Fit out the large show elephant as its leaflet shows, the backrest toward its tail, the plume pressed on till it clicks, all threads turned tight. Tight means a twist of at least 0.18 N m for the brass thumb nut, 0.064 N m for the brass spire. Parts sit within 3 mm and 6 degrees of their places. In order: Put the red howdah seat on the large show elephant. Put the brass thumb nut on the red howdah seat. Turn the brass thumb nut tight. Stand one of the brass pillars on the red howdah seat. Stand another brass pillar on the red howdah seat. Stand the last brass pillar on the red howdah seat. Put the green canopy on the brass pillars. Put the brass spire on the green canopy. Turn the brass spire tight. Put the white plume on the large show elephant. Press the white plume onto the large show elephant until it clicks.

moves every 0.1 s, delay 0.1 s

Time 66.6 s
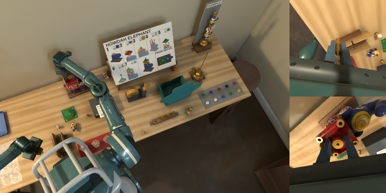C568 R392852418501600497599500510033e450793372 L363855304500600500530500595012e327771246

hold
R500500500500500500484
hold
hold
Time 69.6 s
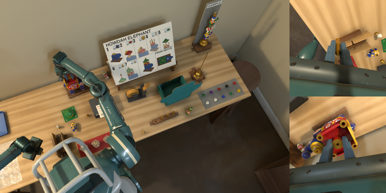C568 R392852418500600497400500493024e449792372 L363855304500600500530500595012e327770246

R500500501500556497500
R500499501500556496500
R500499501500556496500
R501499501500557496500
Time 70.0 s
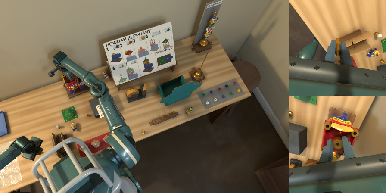C568 R392852418500600497419502559024e449792372 L363855304500600500530500595012e327770246

R501499501500557497500
R501499501500556497500
R500499501500556497500
R500499501500553497510
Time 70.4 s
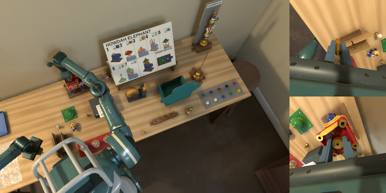C568 R392852418500600497497503600024e450792372 L363855304500600500530500595012e327770246

R500499501500534498509
hold
R501500499499502500500
R501500499499496500500
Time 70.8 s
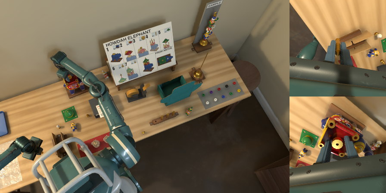C568 R392852418501600497537502593033e449792371 L363855305500600500530500595012e327770246

R500500500500477501500
R500500500500457502500
R500500500500446503500
R500501500500444503500
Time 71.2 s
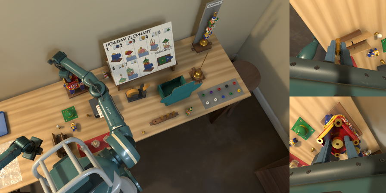C568 R392852418501600497497503600033e449792371 L363855304500600500530500595012e327770246

R500501500500444503500
R500500500500444502500
R500500500500445502500
R500500500500444503500
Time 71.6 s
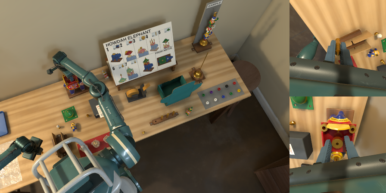C568 R392852418501600497426503567033e449792371 L363855304500600500530500595012e327770246

R500500500500444503500
R500500500500444503500
R500500500500444503500
R500500500500443503500
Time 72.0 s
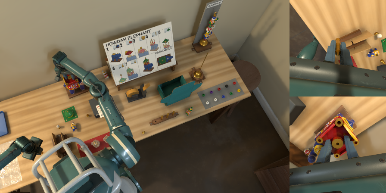C568 R392852418501600497400501493033e449792371 L363855304500600500530500595012e327770246

R500500501500444503500
R500500500500445503500
R500500500500444503500
R500500500500444503500
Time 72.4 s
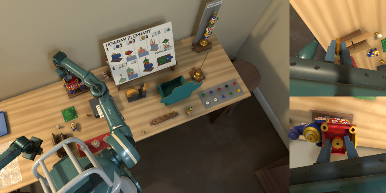C568 R392852418501600497436498423033e449793372 L363855304500600500530500595012e327770246

R500500500500444502500
R500500500500444502500
R500500500500444503500
R500500500500444503500
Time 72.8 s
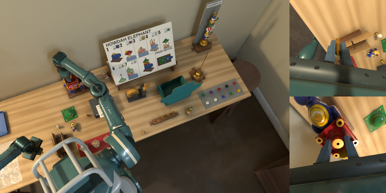C568 R392852418501600497511497401033e449793372 L363855304500600500530500595012e327770246

R500500501500444503500
R500500500499444503500
R500500500499444503500
R500500500500444503500
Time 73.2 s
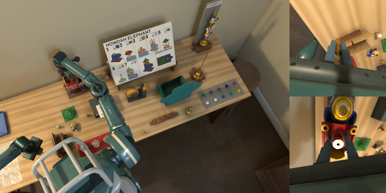C568 R392852418500600497579498439033e449793372 L363855304500600500530500595012e327770246

R500500500500444503500
R500500500500448502500
R500500500500467501500
R500500500500487501500
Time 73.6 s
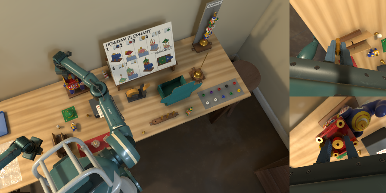C568 R392852418501600497599500510033e449794371 L363855304500600500530500595012e327770246

hold
R500500500500500500484
hold
hold
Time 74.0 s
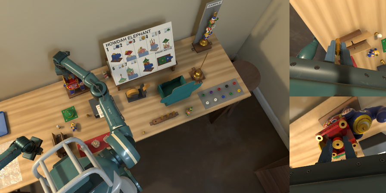C568 R392852418500600497599500515026e449794372 L363855304500600500530500595012e327770246

hold
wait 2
R500500500500523499500
R500500500500545498500
R500500500500555497500
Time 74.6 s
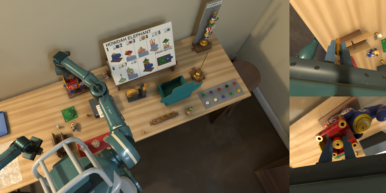C568 R392852418500600497600500504025e449794372 L363855304500600500530500595012e327770246

R500500500500556496500
R500499500500556496500
R499499500500556497500
R499499500500556497500
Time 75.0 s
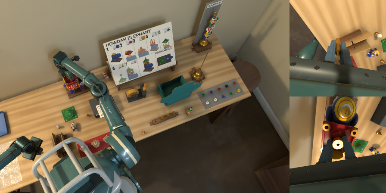C568 R392852418500600497573498431025e449794372 L363855304500600500530500595012e327770246

R499500500500557497500e499496500
R499500500500556497500
R499500500500555497500
R499500500500556497500
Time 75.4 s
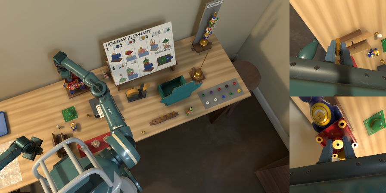C568 R392852418500600498501498400025e450793372 L363855304500600500530500595012e327771246

R499500500500556497500
R499500501500557497500
R499500501500556498500
R499500501500556498500
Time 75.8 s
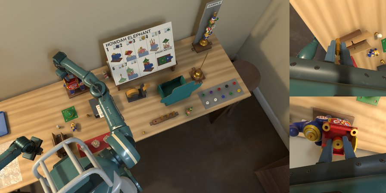C568 R392852418501600497429499430025e449792371 L363855304500600500530500595012e327770246

R499499502501556497500
R500499502501556497500
R500499501501556497500
R500499501500556497500
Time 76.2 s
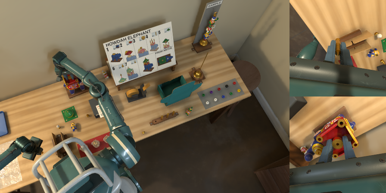C568 R392852418501600497400501503025e449792371 L363855304500600500530500595012e327771246

R500499501500556497500
R500499500500557497500
R499499500500556496500
R499499500500556496504
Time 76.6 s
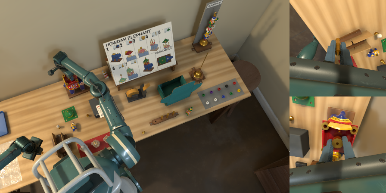C568 R392852418500600497433502574024e450792372 L363855304500600500530500595012e327770246

R499499499500556497500
R499499499500556498500
R499499500500552498510
R498499500499534498509
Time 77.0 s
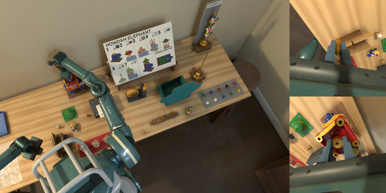C568 R392852418501600497507502600024e450792372 L363855304500600500530500595012e327770246

R499500499499514499500
hold
R501500500500496500500
R501500501500477501500
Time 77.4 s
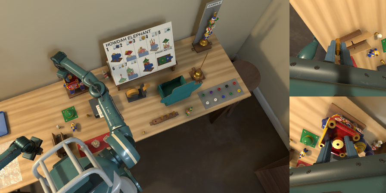C568 R392852418501600497537503593033e449792371 L363855304500600500530500595012e327770246

R500500500500457502500
R500500500500446503500
R500500500500444503500
R501500500500444503500
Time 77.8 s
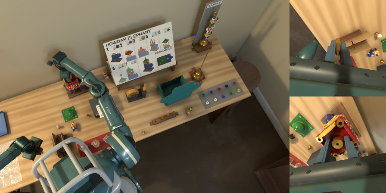C568 R392852418501600497487503599033e449792371 L363855304500600500530500595012e327771246

R500500500500444503500
R500500500500444502500
R500501500500444502500
R500501500500445503500
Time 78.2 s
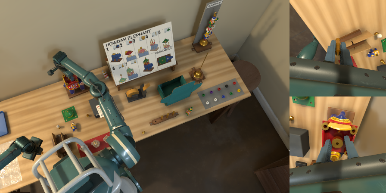C568 R392852418501600497419502559033e449792371 L363855304500600500530500595012e327770246

R500500500500445503500
R500500500500444503500
R500500500500443503500
R500500500500444503500
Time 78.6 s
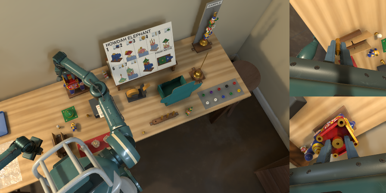C568 R392852418501600497401500483033e449793372 L363855304500600500530500595012e327770246

R500499500500444503500
R500500500500444502500
R500500500500444502500
R500500500500444503500
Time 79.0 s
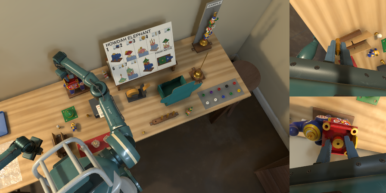C568 R392852418501600497444498417033e449793372 L363855304500600500530500595012e327770246

R500500501500444503500
R500500501500445503500
R499500500499444503500
R500500500500444503500
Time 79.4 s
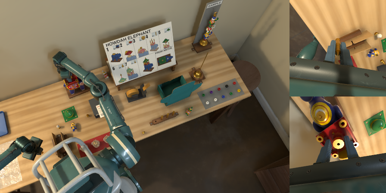C568 R392852418501600498521497402033e449793372 L363855304500600500530500595012e327770246

R500500499500444503500
R501500500500445503500
R500500500500444502500
R500500500500444502500
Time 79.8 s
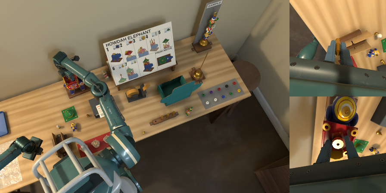C568 R392852418500600497585498447033e450794372 L363855304500600500530500595012e327770246

R499500500500448502500
R500500500500466502500
hold
hold
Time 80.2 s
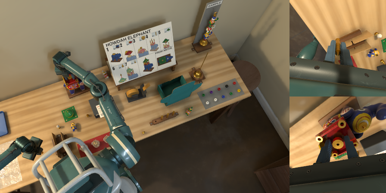C568 R392852418501600497599500513033e449794372 L363855304500600500530500595012e327770246

R500500500500500500484
hold
hold
hold
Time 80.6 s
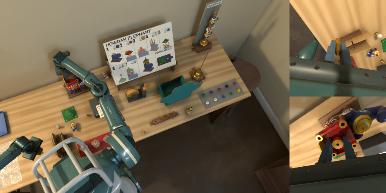C568 R392852418500600497599500515026e450794372 L363855304500600500530500595012e327770246

hold
hold
R500500500500522499500
R500500500500545497500
R500500500500555497500
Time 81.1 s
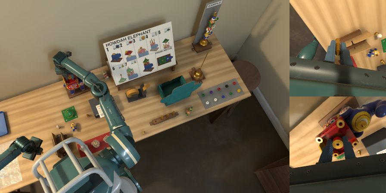C568 R392852418500600497600500495025e450794372 L363855304500600500530500595012e327770246

R500500500500556497500e499496500
R500500500500556497500
R500500500500556497500
R499500500500556497500
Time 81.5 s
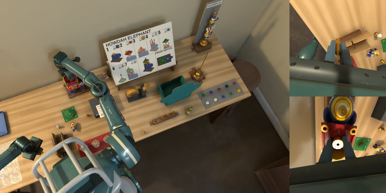C568 R392852418500600497565498424025e450793372 L363855304500600500530500595012e327770246

R499500500500556497500
R499500500499556497500
R499500500499556497500
R499500500499556497500
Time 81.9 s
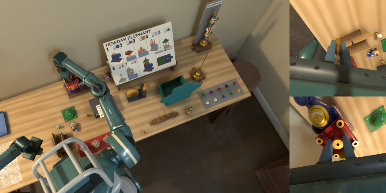C568 R392852418500600498491498400025e450793372 L363855304500600500530500595012e327770246

R499500500500556497500
R499500501500556497500
R499500501500556498500
R500500501501556498500
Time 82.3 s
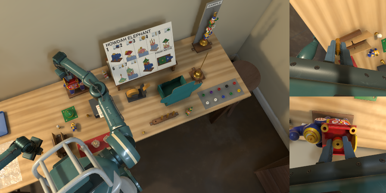C568 R392852418501600497422499438025e449793371 L363855304500600500530500595012e327770246

R500499500500556497500
R500499500500556497504
R500500500500556497500
R500499500500556497500
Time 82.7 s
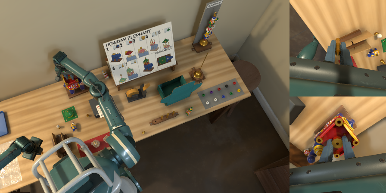C568 R392852418500600497401501513024e449793371 L363855304500600500530500595012e327770246

R500499500500556497500
R500499500500556496500
R499499500500556496500
R499499500500556497500
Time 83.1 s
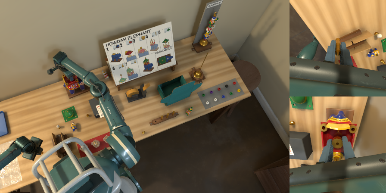C568 R392853418501600497441503581024e449793372 L363855304500600500530500595012e327770246

R499499500500556497500
R499500500500556498500
R499500500500552498510
R499500500499534499509
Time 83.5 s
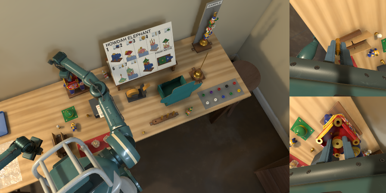C568 R392853418501600498517502599024e449792372 L363855304500600500530500595012e327770246

R499500500499514499500
R500500499
R501500500500496500500
R501500500500477501500
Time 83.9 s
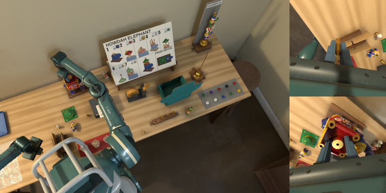C568 R392852418501600497537503593033e449792371 L363855304500600500530500595012e327770246

R500500500500457502500
R500500500500446503500
R500500500500444503500
R500500500500444503500
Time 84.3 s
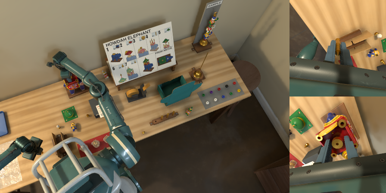C568 R392852418501600497487503599033e449792371 L363855304500600500530500595012e327770246

R500500500500444503500
R500500500500444503500
R500500500500444502500
R500500500500444502500
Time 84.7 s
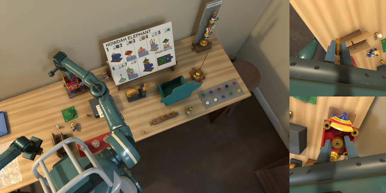C568 R392852418501600497414502551033e449793372 L363855304500600500530500595012e327770246

R500500500500445503500
R500500500500444503500
R500500501500444503500
R500500500500444503500
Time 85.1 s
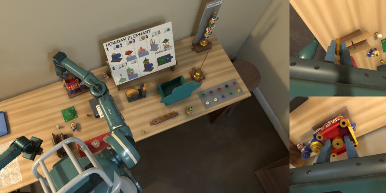C568 R392852418501600497404500473033e449793372 L363855305500600500530500595012e327770246

R500500500500444503500
R500500500500444503500
R499500500500444503500
R500500500500444503500
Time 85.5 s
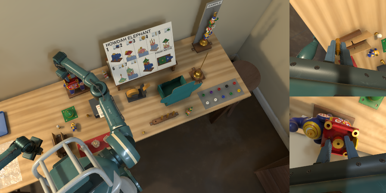C568 R392852418501600497452498412033e450793372 L363855304500600500530500595012e327770246

R500500500500444502500
R500500500500444502500
R499500500499444503500
R500500500499444503500
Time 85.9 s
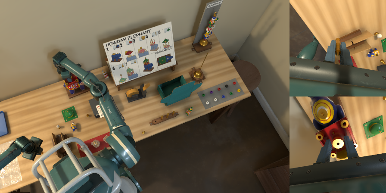C568 R392852418501600498531497405033e449793372 L363855304500600500530500595012e327770246

R500500500500444503500
R501500500500444503500
R501500500500445503500
R500500500500444503500
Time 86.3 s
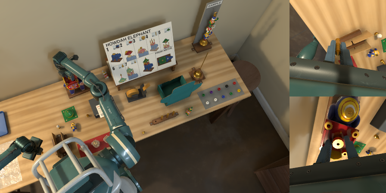C568 R392852418500600497590498456033e449794372 L363855304500600500530500595012e327770246

R500500500500447502500
R500500500500466501500
R500500500500487501500
R500500500
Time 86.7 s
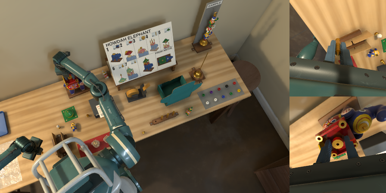C568 R392852418501600497599500515033e449794372 L363855304500600500530500595012e327770246

R500500500500500500484
hold
hold
hold
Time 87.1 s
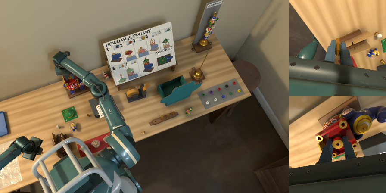C568 R392852418501600497599500515026e449794372 L363855304500600500530500595012e327770246

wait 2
R500500500500522499500
R500500500500544498500
R500500500500555497500
R500500500500555497500
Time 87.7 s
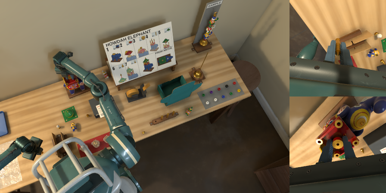C568 R392852418500600497599500485025e450794372 L363855304500600500530500595012e327770246

R500500500500555496500
R500500500500555496500e497495499
R499500500500555497500
R499500500500555497500
